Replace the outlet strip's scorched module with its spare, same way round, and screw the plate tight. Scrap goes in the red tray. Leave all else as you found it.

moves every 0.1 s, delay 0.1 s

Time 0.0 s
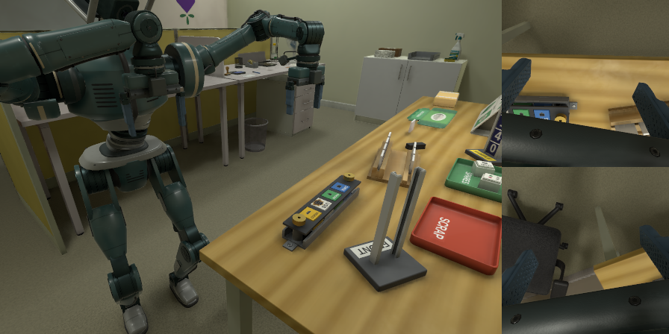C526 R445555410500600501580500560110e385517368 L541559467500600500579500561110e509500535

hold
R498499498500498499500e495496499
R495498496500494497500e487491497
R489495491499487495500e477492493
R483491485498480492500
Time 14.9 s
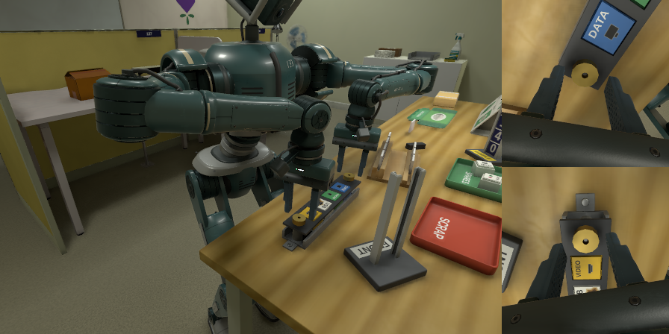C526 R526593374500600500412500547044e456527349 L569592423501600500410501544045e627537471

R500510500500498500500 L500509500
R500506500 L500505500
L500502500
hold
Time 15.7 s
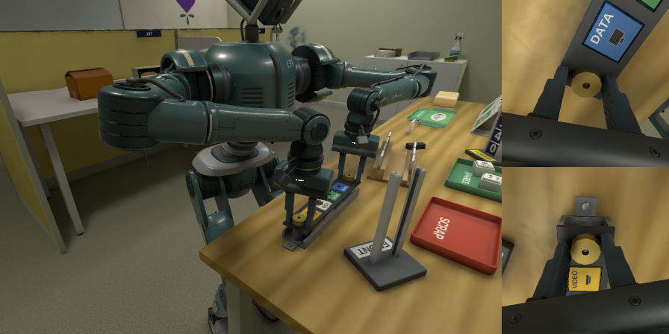C526 R526596374499600501411499545029e457529349 L569596423501600499410501544029e627538471

hold
hold
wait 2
R500500500500483500500 L500500500500484500500
R500500500500466500500 L500500500500466500500
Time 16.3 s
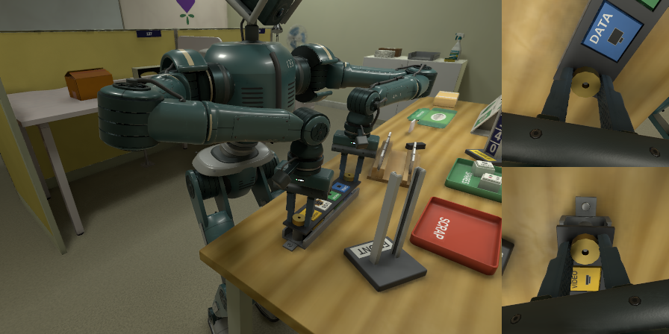C526 R526596374499600500410499543028e457529349 L569596423501600499409501542028e627538471

R500500500500456500500 L500500500500455500500
R500500500500451500500e499497500 L501500500500451500500
R500500500500448500500 L501500500500449500500e499499500
R500500500500447500500 L501500500501447500500
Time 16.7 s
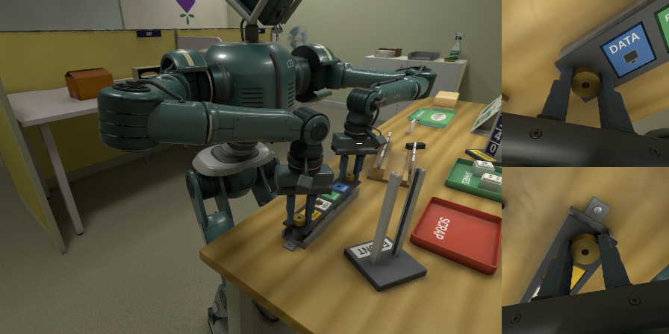C526 R526596374499600500403499476028e457528349 L569596423501600499403500475028e627539471

R500500500500448500500 L501500500501447500500
R500500500500448500500 L501500500501448500500
R500500500500447500500 L501500500501448500500
R500500500500448500500 L502500500501447500500e500500500
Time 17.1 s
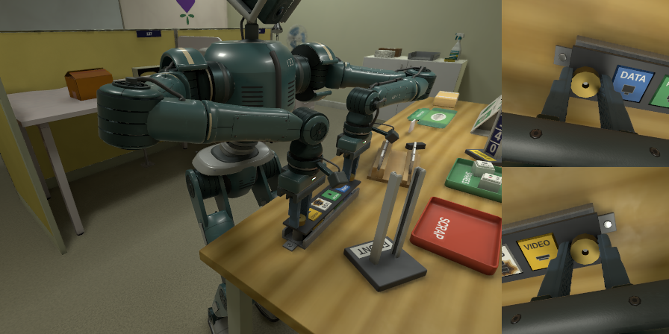C526 R526596374500600500449500414028e457529349 L569596422501600499449499414028e627541471

R501500500500448501500 L502500500501447500500
R501500500500447501500 L502500500501448499500
R501500500500447500500 L502500501501448499500
R500500500501448500500e499499500 L502500501501447500500
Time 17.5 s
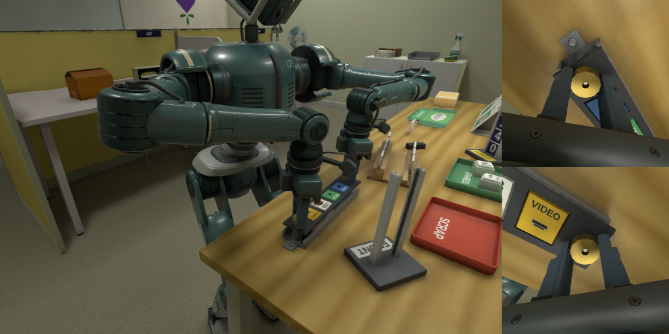C526 R525596374500600500525500403028e456530349 L569596422501600498525498403028e627541471

R500500500501448500500 L502500501501447500500
R500500500500448501500 L502500501501448500500
R500500501500448501500 L502500501501448500500
R500500501500447501500 L501500501501448500500e501499500
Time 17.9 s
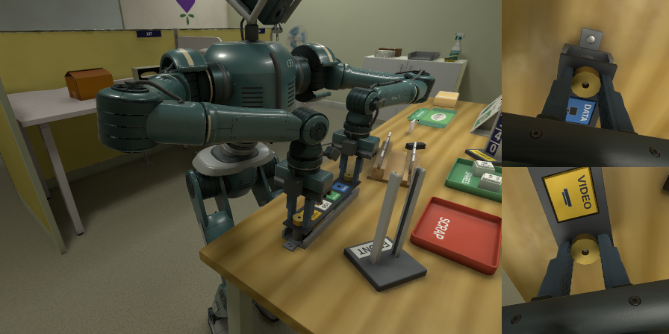C526 R526596374500600500586500448028e456530349 L569596422501600498586498449028e627543471

R500500501500447501500e501499500 L501500502501447500500
R500500501500448501500 L501500502501447501500
R500500501500448501500 L501500502501448501500
R500500501500447501500 L501500502501448501500
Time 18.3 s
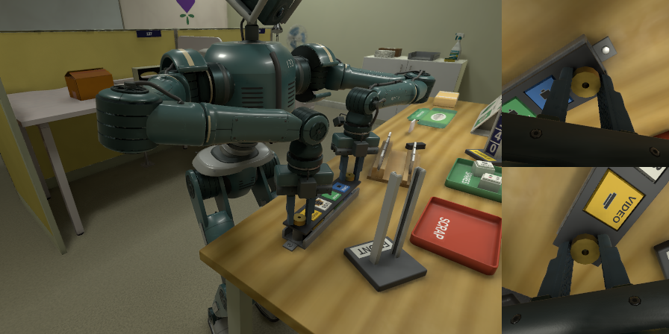C526 R526596374500600500597500524028e456530349 L569596422502600498597499525028e627543471

R500500501500447501500e501498500 L501500502501448501500
R500500501500448501500 L500500501501448501500
R500500501500448501500 L500500501501447500500
R500500501500448501500 L500500501500448500500
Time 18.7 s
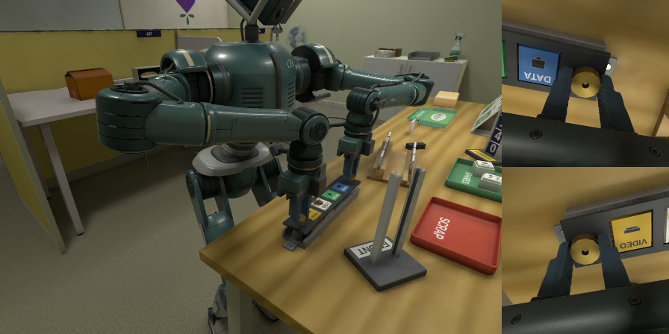C526 R526596374500600500551499586028e456530349 L569596422502600499551500586028e627545471

R500500500500453501500 L500500501500454500500e500499500
R500500500500461501500 L500500501500461500500
R500500500500477501500 L500500501500477500500
R500500500500492500500 L500500501500492500500
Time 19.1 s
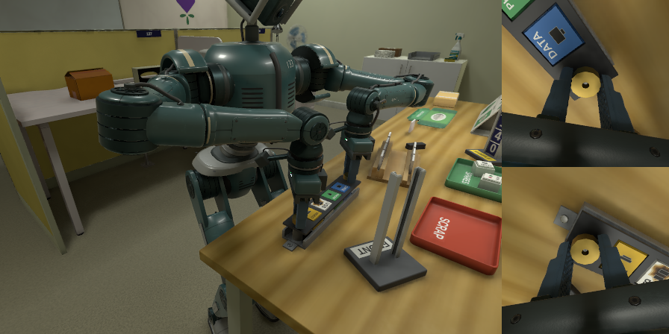C526 R526596374500600501490499600028e456531349 L569595422502600499489501599028e627545471

hold
hold
R500500500500500500514 L500500501500501500514
hold
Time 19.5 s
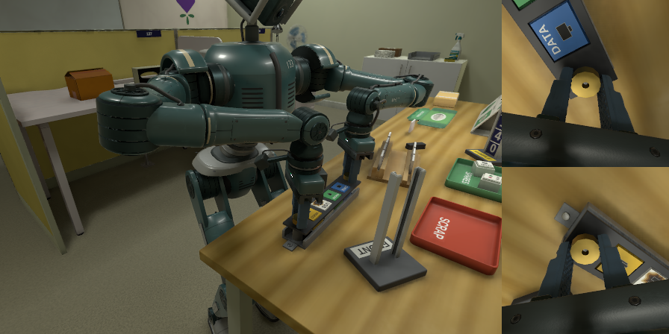C526 R526596374500600501487499599028e456531349 L569595422502600499486501599028e627545471

hold
hold
R500500500500502500500 L500500499500502500500
R500500500500511500500e500497500 L500500499500511500500
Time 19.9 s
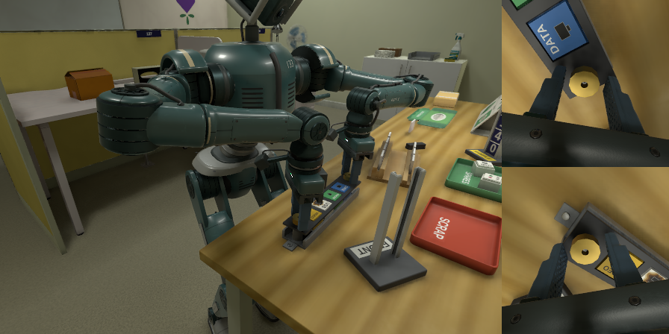C526 R526596374500600501488499599042e456531349 L569596423502600499487501599042e627545471

R500500500500523500500 L500500500500523500500
R500499500499537500500 L500500500500537500500
R500500500499548500500 L500500500500548500500
R500500500500552500500e500499500 L500500500500552500500
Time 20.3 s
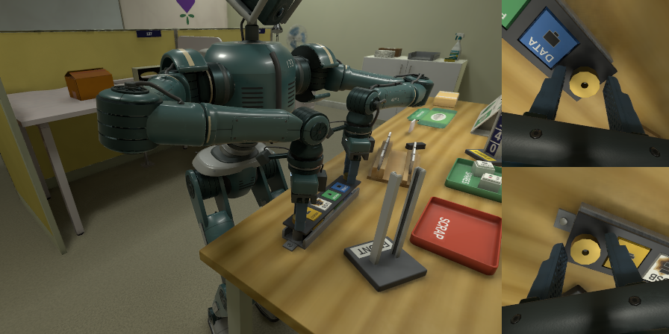C526 R526596374500600500530500596042e456530349 L569596423502600499529500596042e627545471

R500500500500553500500 L500500500500553500500
R500500500500554500500 L500500500500554500500
R500500500500554500500e500499500 L500500500500554500500
R500500500500554500500 L500500500500553500500
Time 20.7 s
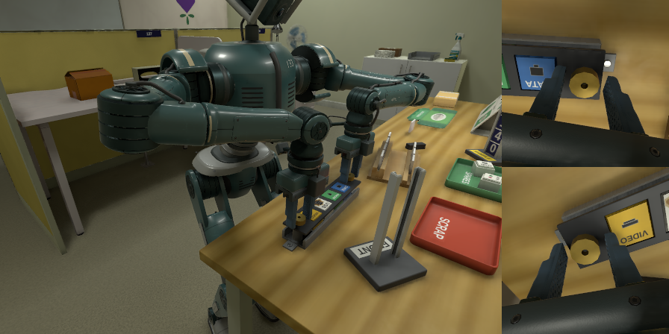C526 R526596374499600500589501545042e457530349 L569596423502600499589499546042e627544471

R500499500500554500500 L500500500500553500500e501494500
R500500500500553500500e500499500 L500500500500554500500
R500500500500553500500 L500499500500554500500
R500500500500554500500 L500499500500554500500
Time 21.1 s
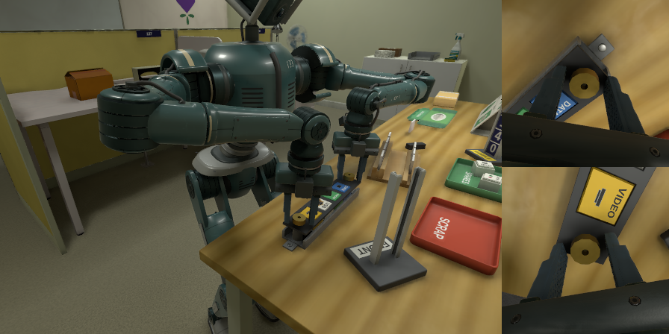C526 R526596374499600500594501467042e457530349 L569595422501600499595498467042e627542471

R500500500499554500500e500498500 L500500500500553500500
R500500500499553500500 L500500500500553500500
R500500501500553500500 L500500500500554500500
R500500500500554500500 L500500500500554500500e500495499
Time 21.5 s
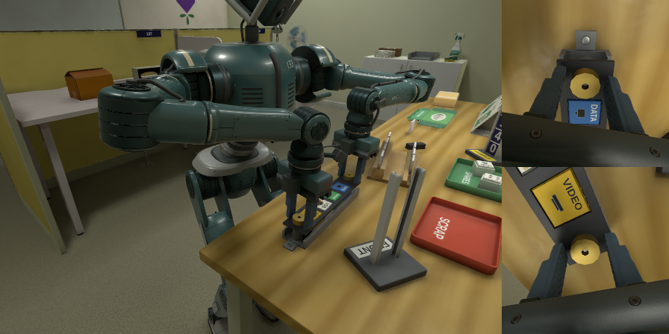C526 R526596375499600500542501409042e457529349 L569595423501600499542499409042e627542471

R500500500499554500500 L500500500500553500500
R500500500499554500500e500497500 L500500500499553500500
R500500500500553500500 L500500500500554500500
R500500500500553500500 L500500500500554500500
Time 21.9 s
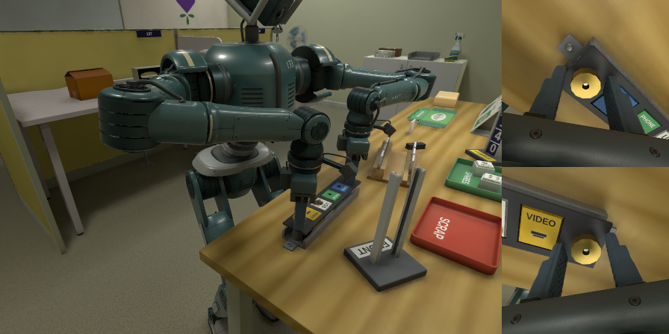C526 R526596375499600500463500407042e457529349 L569595423501600499464499407042e627540471

R500500500500554500500 L500500499500554500500e501495500
R500500500499554500500 L500500500500553500500
R500500500499554500500e500497500 L500500500500553500500
R500500500500553500500 L500500500500554500500
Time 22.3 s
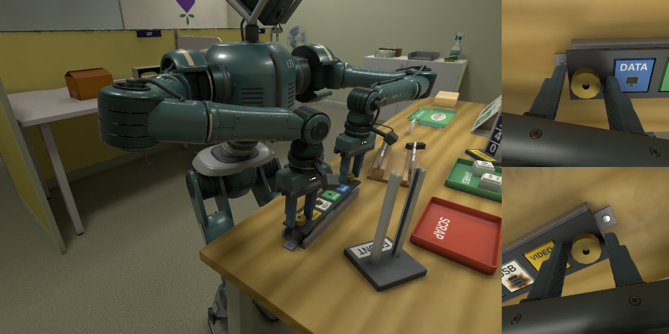C526 R526596374499600500407499462042e457529349 L569595422501600499408501461042e627539471

R500500500500551500500 L500499500499552500500
R500500500500543500500 L499500500500542501500
R500500500500531500500 L500500500500530500500
R500500500500516500500 L500500500500517500500
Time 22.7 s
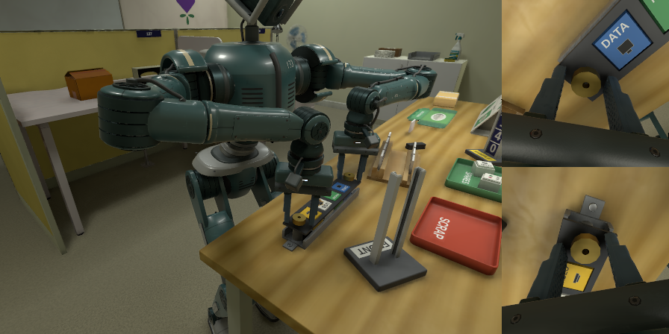C526 R526596375499600501405499530042e457529349 L569595422501600499404501529042e627539470

R499500500500505500500
hold
R500500500500500500460 L500500500500499500460
R500500500500500500460 L500500500500499500460
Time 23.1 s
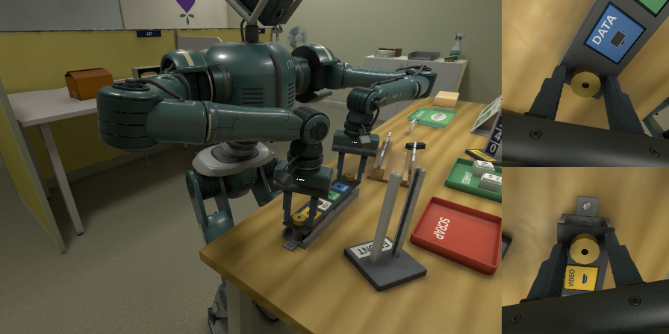C526 R525596375499600501408499539041e456529349 L569595422501600499408501538042e627539471

R500500500500500500463 L500500500500500500460
R500500500
hold
hold
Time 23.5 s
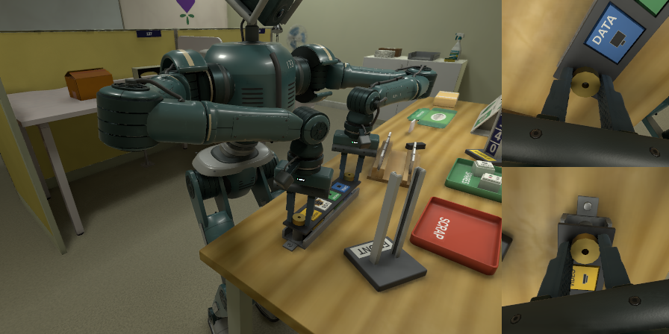C526 R526596374499600501408499539028e457529349 L569595422501600499407501538028e627539471

R500500500500497500500 L500500500500497500500e500497500
R500500500500484500500 L500500500500484500500e501497501
R500500500500468500500 L500500500500469500500
R500500500500457500500e499497500 L500500500500457500500
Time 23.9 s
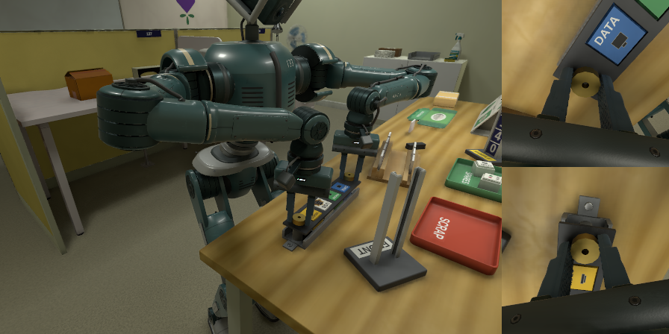C526 R526596374499600501403499523028e457529349 L569595422501600499402501522028e627538471

R500500500500451500500 L500500500500451500500
R500500500500449500500 L500500500500449500500
R500500500500449500500 L500500500500448500500
R500500500500448500500 L501500500500448500500e500501501
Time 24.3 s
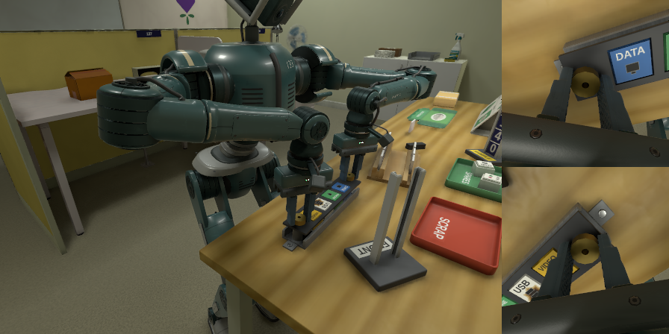C526 R526596374499600500412500452028e457529349 L569595422501600499413500452028e627540471

R500500500500448500500 L501500500500449500500
R500500500500448500500 L501500500501449500500
R500500500500449500500e499497500 L501500500501448500500
R500500500500449500500 L501500500500448500500
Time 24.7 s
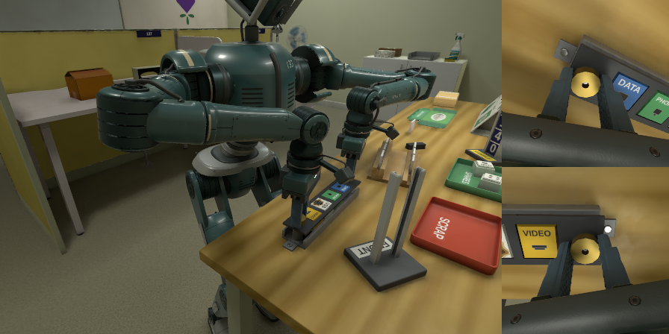C526 R526596374500600500471500404028e456529349 L569595422501600499471499404028e627541471

R500500500500448500500 L501500500501448500500e500500500
R500500500500448500500 L501500500501448500500
R500500500500448501500 L501500500501448500500
R500500500500448501500 L501500500501448500500
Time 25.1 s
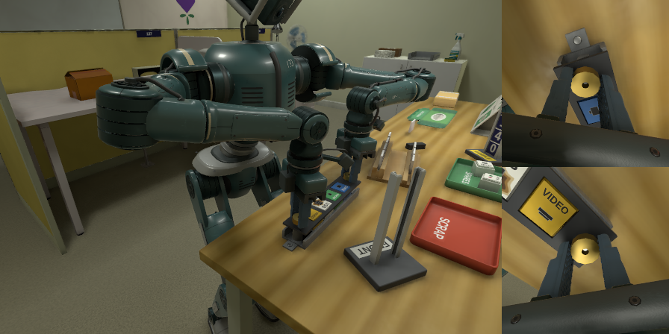C526 R526596374500600500546500411028e456529349 L569595422501600498547498412028e627542471

R500500501500448500500 L501500500501448500500
R500500501500449500500 L501500500501448500500e500500499
R500500501500449501500 L501500500501449500500
R500500501500448501500e501498500 L501500500501449500500
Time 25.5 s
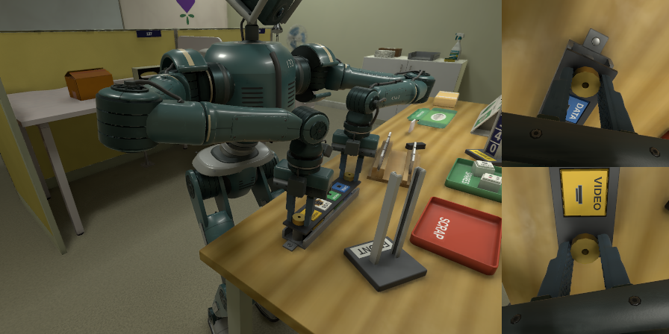C526 R526596374500600500595500469028e456530349 L569595422502600498595498470028e627542471

R500500501500448501500 L501500500500448500500
R500500501500448501500 L500500500500448500500
R500500501500448501500 L500500500500448500500
R500500501500448501500 L500500500500448500500e500501500
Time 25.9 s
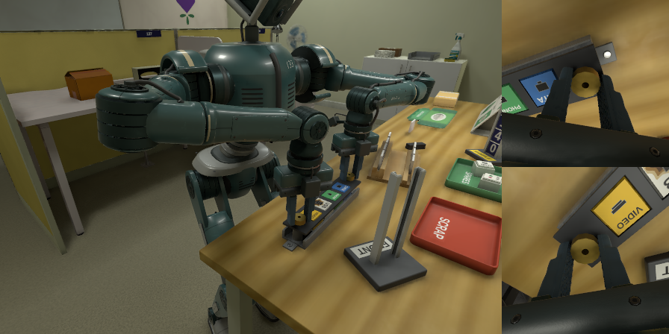C526 R526596374500600500590500544028e456530349 L569595422502600499589499545028e627544471

R500500501500448501500 L500500500500449500500
R500500501500449501500 L500500500500449500500
R500500501500450501500e502498500 L500500500500449500500
R500500501500454501500 L500500500500453500500
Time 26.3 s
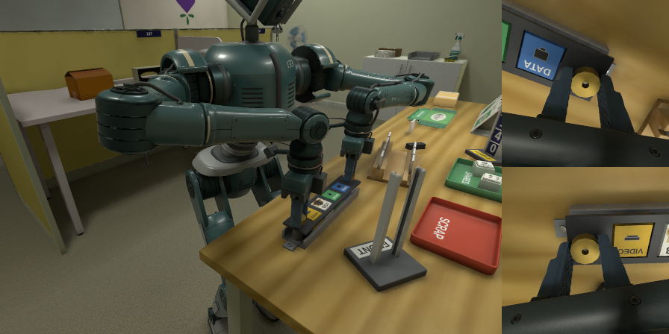C526 R526596374500600500533499594028e456530349 L569595422502600499532500595028e627545471

R500500500500461501500 L500500500500461500500
R500500500500477501500 L500500500500477500500
R500500500500492501500
hold
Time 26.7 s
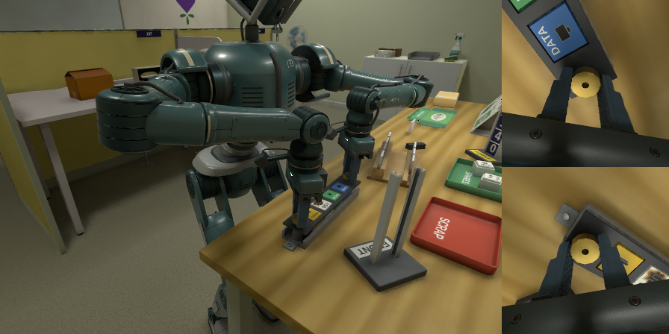C526 R526596374500600501488499599028e456530349 L569595422502600499486501599028e626546471

hold
R500500500500500500514 L500500500500500500514
hold
hold
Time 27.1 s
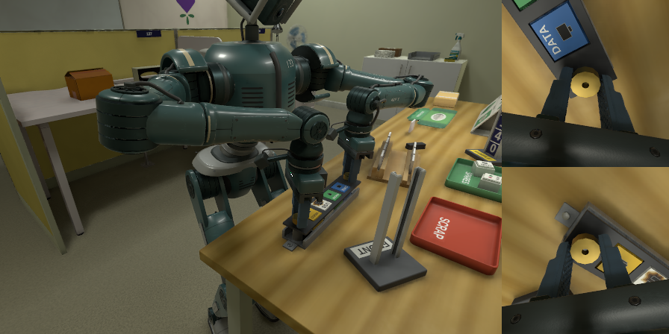C526 R526596374500600501487499599038e456530349 L569595422502600499486501599037e626546471

hold
R500500500500506500500 L500500500500506500500
R500500500500517500500 L500500500500517500500
R500500500500530500500 L500500500500530500500e501496500
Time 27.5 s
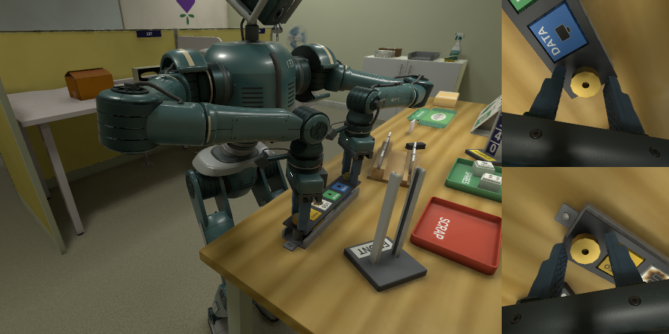C526 R526596374500600501499499600042e456530349 L569595422502600499498501600042e626546471

R500500500500543500500e500498500 L500500500500543500500
R500500500500551500500 L500500500500551500500
R500500500500553500500 L500500500500553500500
R500500500500553500500e502498501 L500500500500554500500
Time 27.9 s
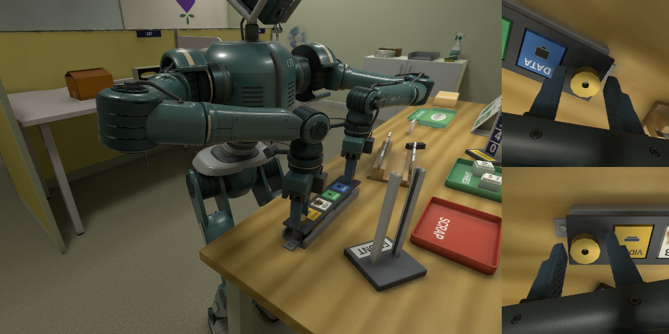C526 R526596374500600501565500576042e456530349 L569595422502600499564500577042e627544471

R500500500500554500500 L500500500500554500500e501496500
R500500501500554500500 L500500500500553500500
R499500500500553500500 L500500500500553500500
R499500500500553500500 L500501500500554500500
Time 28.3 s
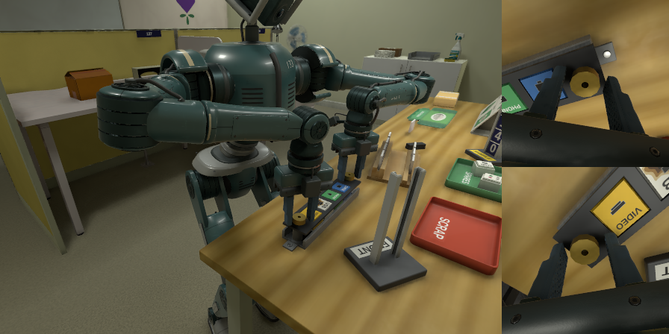C526 R526596375500600500600500507042e456529349 L569595422502600499600498508042e627543471

R500500500500554500500 L500500500500554500500
R500500500500554500500e502498500 L500500500500553500500e501495500
R500500500500554500500 L500500500500553500500
R500500500500553500500 L500499500500554500500
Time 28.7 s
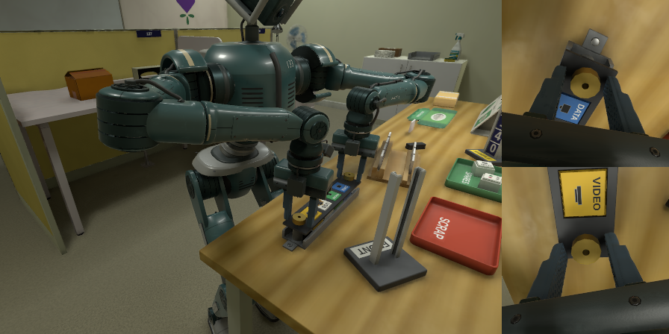C526 R526596375500600500574501432042e456529349 L569595422501600499575498433042e627542471

R500500500500553500500 L500500500500554500500
R500500499500554500500e502498501 L500500500500554500500
R500500500500554500500 L500500500500553500500e500495499
R500500500500553500500 L500500500500553500500
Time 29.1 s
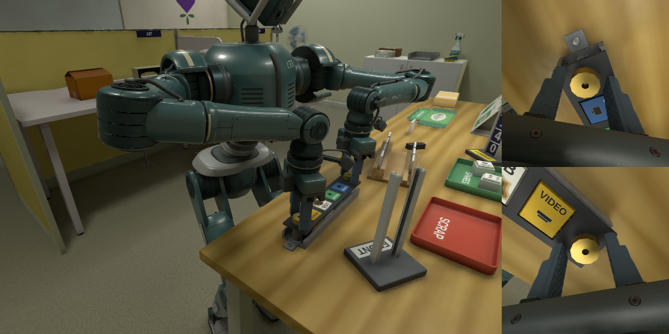C526 R526596374500600501502501400042e456529349 L569595422501600499503499400042e627541471

R500500500499553500500 L500500500500554500500
R500500500499554500500 L500500500500554500500
R500500500500554500500 L500500500500553500500
R500500500500554500500e500498500 L500500500499553500500e500495500
